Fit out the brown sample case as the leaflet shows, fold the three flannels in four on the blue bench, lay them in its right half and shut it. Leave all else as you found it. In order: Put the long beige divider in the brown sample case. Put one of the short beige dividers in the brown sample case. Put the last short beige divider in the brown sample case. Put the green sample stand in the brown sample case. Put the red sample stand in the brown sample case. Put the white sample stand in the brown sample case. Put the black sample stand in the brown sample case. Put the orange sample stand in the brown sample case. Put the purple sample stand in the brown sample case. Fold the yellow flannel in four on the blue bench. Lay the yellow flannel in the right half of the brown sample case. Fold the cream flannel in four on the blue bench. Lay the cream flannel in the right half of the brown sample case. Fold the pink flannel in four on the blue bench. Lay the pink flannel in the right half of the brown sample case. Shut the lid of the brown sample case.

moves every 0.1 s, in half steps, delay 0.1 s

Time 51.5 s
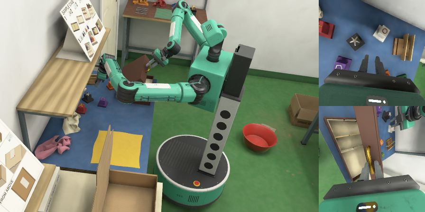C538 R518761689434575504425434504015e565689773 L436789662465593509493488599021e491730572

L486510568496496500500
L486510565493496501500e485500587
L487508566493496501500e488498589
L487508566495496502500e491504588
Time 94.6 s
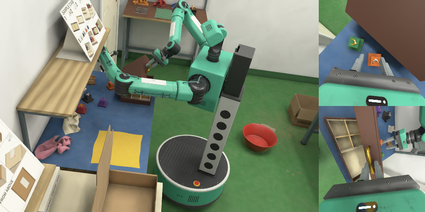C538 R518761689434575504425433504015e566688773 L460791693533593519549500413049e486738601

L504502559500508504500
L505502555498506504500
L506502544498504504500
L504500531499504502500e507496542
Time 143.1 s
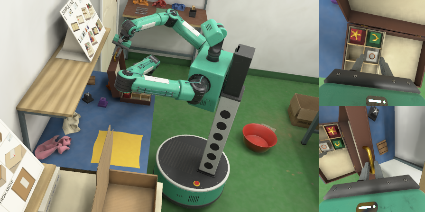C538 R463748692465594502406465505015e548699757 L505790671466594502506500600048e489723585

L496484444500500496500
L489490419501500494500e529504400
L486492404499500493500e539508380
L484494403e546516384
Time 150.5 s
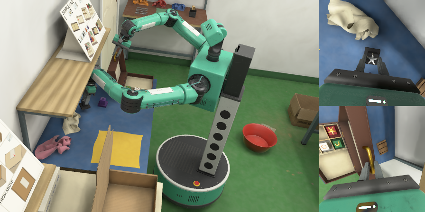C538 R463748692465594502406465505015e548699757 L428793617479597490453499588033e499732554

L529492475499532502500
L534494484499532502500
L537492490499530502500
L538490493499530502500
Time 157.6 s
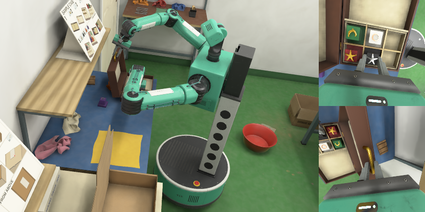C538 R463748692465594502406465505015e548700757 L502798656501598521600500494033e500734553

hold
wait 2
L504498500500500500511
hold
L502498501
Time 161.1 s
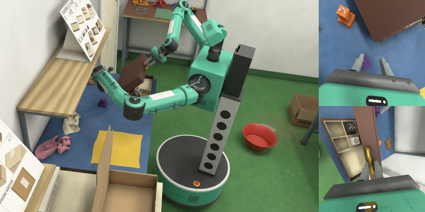C538 R516759689434575503425434505015e566688774 L460791643526592530576500435050e501737551

R516510500501500503500 L487500559499514502500
L489500558498512504500
L491504559498510504500
L491500563498510504500
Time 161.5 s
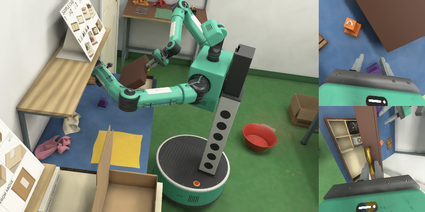C538 R518761689433575504426433504015e565687773 L457791654528592527570500429050e495736560

L494500565498510504500
L496500566498512504500
L500500568498512504500
L504500568498510504500
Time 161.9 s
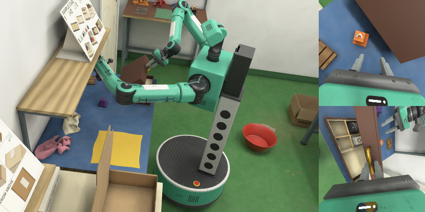C538 R518761689434575504425433504015e565687773 L455792668528593523564500423050e490736574

L508500566498510504500e485494569
L511500560499510502500
L512498550499508502500
L510496537499504502500
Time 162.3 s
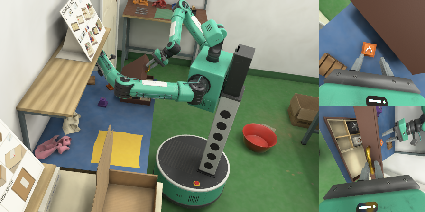C538 R518761689434575504425433504015e566688773 L456793681529594520558500419050e487736588

L506498519
hold
hold
hold
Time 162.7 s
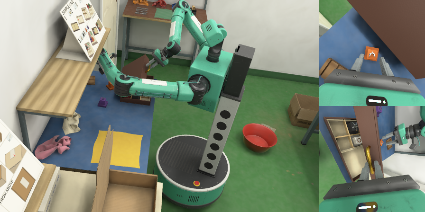C538 R518761689434575504426433504015e566688773 L457793685528594519557500418050e486736592

L502502501
L504508500500502500500
L506514501
L507518499502502501500
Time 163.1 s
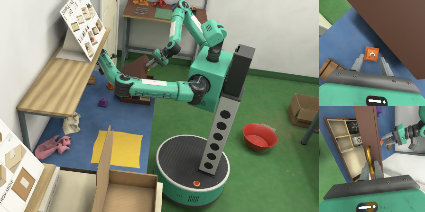C538 R518761689434575504426433504015e566688773 L457794685528594519556500417050e486736592

L506520501
L507518504
L509514505
R502498501 L507510504
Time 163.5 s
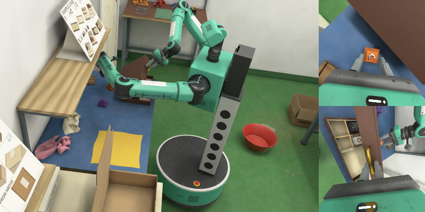C538 R518761689434575504425433504015e566688773 L459799685528594520556501417050e486739592

L504506502
hold
hold
hold
L503498499499500502460
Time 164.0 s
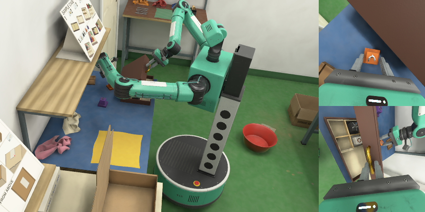C538 R518761689434575504425433504015e566688773 L459800686528594520556501417050e486740592

L503498499499500502460
L502496501500500500460
hold
hold
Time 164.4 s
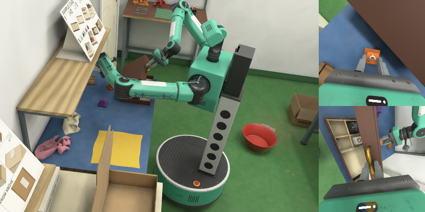C538 R518761689434575504425433504015e566688773 L459800686528594519556501417033e486740592

L503498499
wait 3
L503484499499500502500
R501498498 L501470498496498503500e500478509
Re496500500 L500464500498494508500
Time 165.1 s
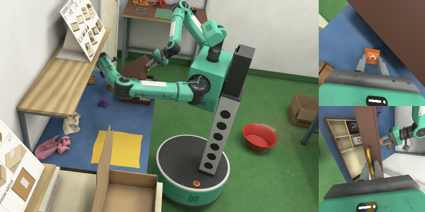C538 R518761689434575504425433504015e566688773 L459799686528594519556501417033e486739592

L498468499501492512500
R502498501500500500500 L496474495503488515500
L493482492504486518500
R502498501 L491484486504486518500
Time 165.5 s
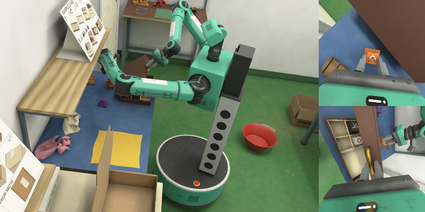C538 R518761689434575504425434504015e565687773 L458792685519596520561505421033e487733589

L492486485506486519500
L490488481506484519500
L490486476506484519500
L492480468506482514500
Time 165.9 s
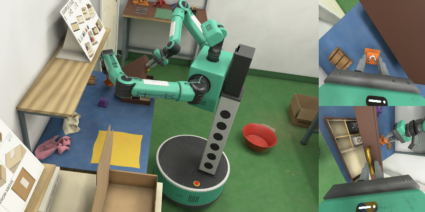C538 R518761689434575504425434504015e565688773 L456790682503597525568517428033e489730581

L495476459506480510500
L497476446507480508500
L499476438509480509500
L500476432509478509500
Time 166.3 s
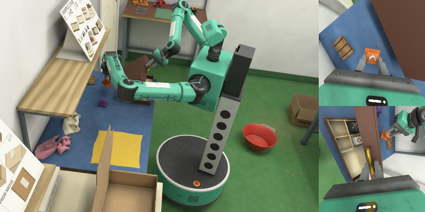C538 R518761689434575504425434504015e565688773 L454785671488595530576528441033e494729566

L502478428507478508500e533496429
L504484429504480505500e533494438
L504488429501482498500
L504492425500484496500
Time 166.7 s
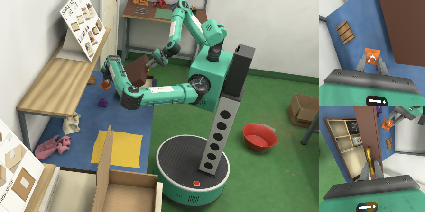C538 R518761689434575504425434504015e566688773 L454782658479593532582534454033e500728554

L506492421499484497500
L509492423497484496500
R502498501 L511492429498484495500
R495492502499500497500 L516496441498484495500
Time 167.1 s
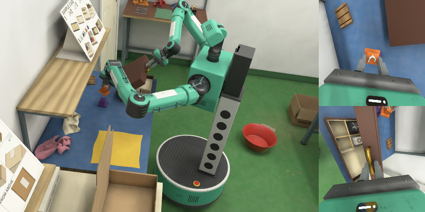C538 R518761689434575504425434504015e566688773 L455780641478593529588532464033e508730542

R486482501500500496500 L523498453498484495500
R473474504498500495500 L536498467498486492500e520496479
R464470503499500493500 L546498477495488488500
R456466506499500490500 L559498479495488488500
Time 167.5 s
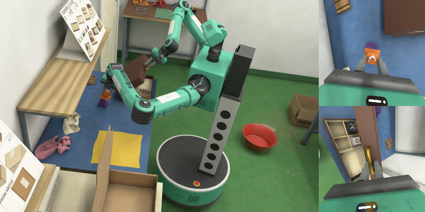C538 R513757689437577503423437505015e566687774 L461780630480595525593526475033e515730533

R450466505499500488500 L566502479495488488500
R445468505499500488500 L573502478496490486500
R444472504499500488500 L578502478494490486500
R443476505499500490500 L578500478494490486500
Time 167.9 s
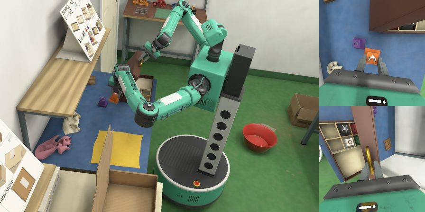C538 R503751690443582503418443505015e565688774 L473781626486597521597518482033e519732530

R443478505499500490500e482508483 L574500481496490486500
R440482506499500490500e477508479 L568500484495490488500
R440486506499500490500 L563500488497492489500
R440492506499500488500 L563498502498496492500
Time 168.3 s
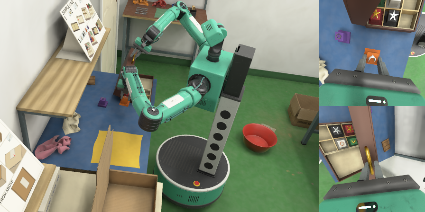C538 R488746690451587502413451505015e560691769 L490781621495599516599507490033e525733525

R438496505501500489500 L564498516498498495500
R438500505500500491500 L564498532497498496500e480486516
R440504506499500490500 L565498544497498496500e468476530
R446506507499500490500 L562498554499498497500
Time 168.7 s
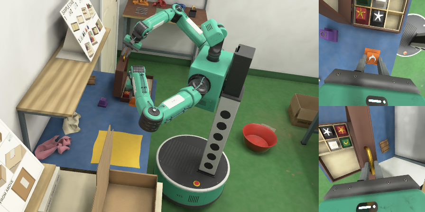C538 R476746691458591503409458505015e555694764 L502781624498599515600503492033e523732526

R452508506499500493500 L556498557500498496500
R464506503500500496500 L546498559500498496500
R477504501500500496500 L533498561502498496500
R490502501 L524498565508500498500
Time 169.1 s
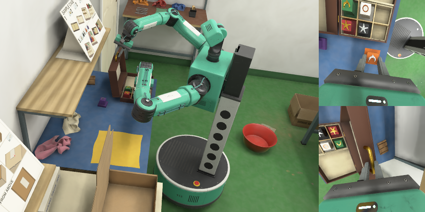C538 R464748692465594502407465505015e548699757 L514781638500599514600500494033e511726539

L519500569514500499500e466488543
L517504570517500498500
L516506572517500498500
R502498501 L514510571516500500500
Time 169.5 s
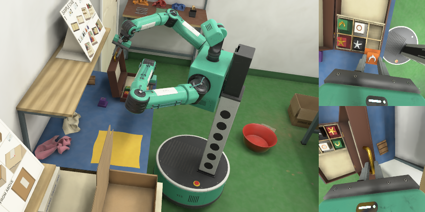C538 R463748692466594502406465505015e548699757 L517782651502598522600499494033e505724547

L511512567516500500500
L507516558512500499500
L504520548508500502500e478506545
L501522537e481504535
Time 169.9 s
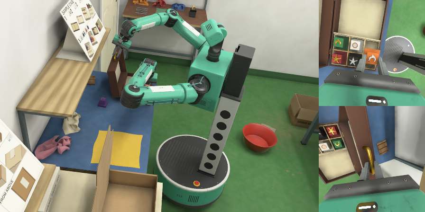C538 R463748692465594502406465505015e548699757 L519785665503595532600499494033e498726557

L497520526
L498512512500498500500
hold
hold
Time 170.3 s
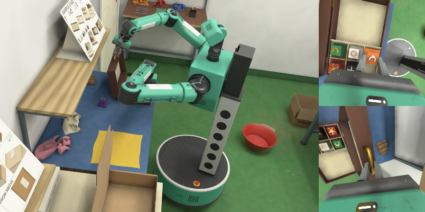C538 R463748692465594502406465505015e548699757 L518790670502594534600500495033e495727563

hold
hold
L503500504
L503502504
L503504504
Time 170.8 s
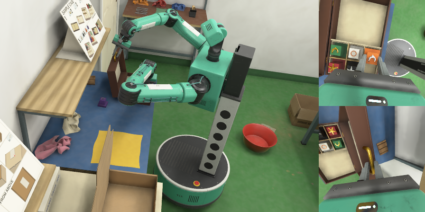C538 R463748692465594502406465505015e548699757 L518790671502594534600500495033e495727563

L502504501
L502504501
L503504499
L502506501
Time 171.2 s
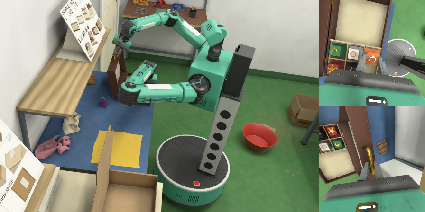C538 R463748692465594502406465505015e548699757 L518791671502594534600500495033e495728563

L502506501
L504506502
L504508500
L503508499
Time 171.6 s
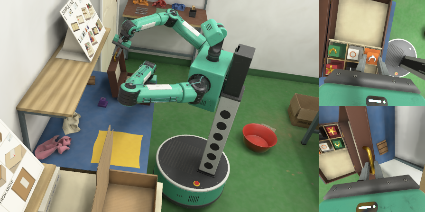C538 R463748692465594502406465505015e548699757 L518793671502594534600500495033e495729564

L502508501
L502506501
L502506501
L502508501
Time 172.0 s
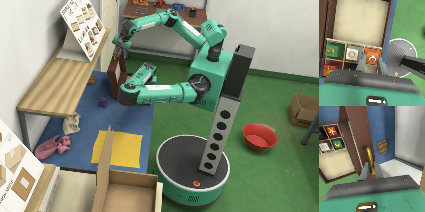C538 R463748692465594502406465505015e548699757 L518795671502594534600500495033e494730564

L502508501
L504504502
L504502502
L502504501
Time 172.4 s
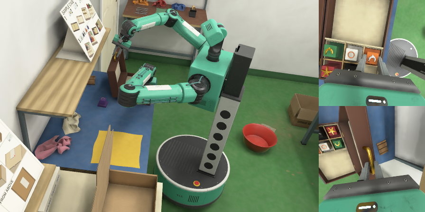C538 R463748692465594502406465505015e548699757 L518796671502594534600500495033e494731564

L502504501
L502502501
L503502499
L503502499
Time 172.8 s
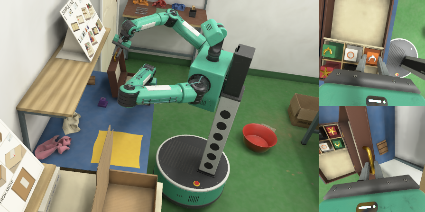C538 R463748692465594502406465505015e548699757 L518797671502594534600500495033e494731564

L504504502
L502498501
hold
hold
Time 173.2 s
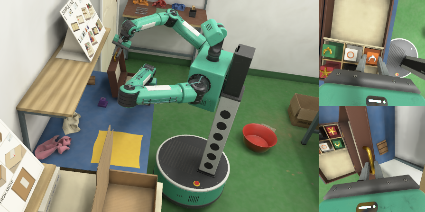C538 R463748692465594502406465505015e548699757 L518797671502594534600500495033e494732564

hold
hold
hold
L504498502500500500511
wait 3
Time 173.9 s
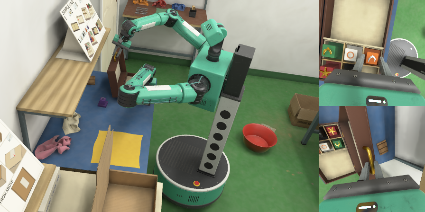C538 R463748692465594502406465505015e548699757 L518797671502594534600500495044e494732564

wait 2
R504498502500500500506 L502482501500500500506
L503464499
L503456499499500502500
R503496499 L503458495495500502500
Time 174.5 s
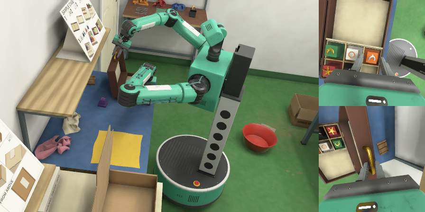C538 R463748692466594502406465505021e548699757 L518793671502594534600500495050e495729563

R504486500 L497466476490500501500
R506476501 L493476451488500501500
R513464500 L490484426486500501500e530490444
R518460501 L486488413484500500500e539494432
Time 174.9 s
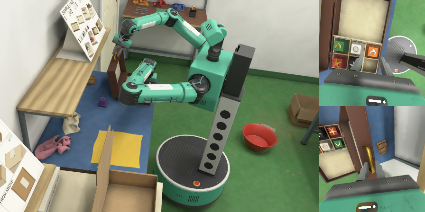C538 R464746692466594502406465505021e548698757 L517787665501596528600500495050e497726559

R524468502499502497500 L483492414486502501500e542502430
R530482503498506495500 L482496420488502501500
R537490506497508494500 L475498428
R545494509495510493500 L466498432496500500500
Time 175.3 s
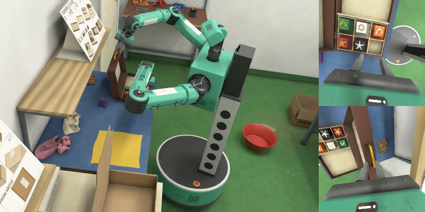C538 R469739692468595502406468508021e551694759 L513785645501598518600500494050e509727540

R553496511496512491500 L455500435497502501500
R559496513496510491500 L449500439
R560498512496510491500 L441500445500502500500
R559498513496510491500 L439502453
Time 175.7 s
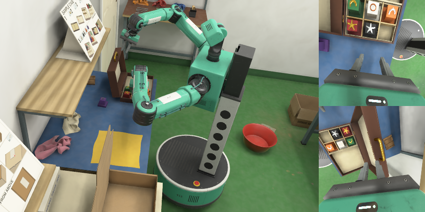C538 R479739694473596501405473515021e554693763 L504785632501598518600500493050e517731531

R555498511497510489500 L439502465499502502500
R551500511499510490500 L439502478499502502500e502500496
R547504509499508490500 L440504493499502502500e488494509
R544510510499506490500 L440504502502502501500e482494517
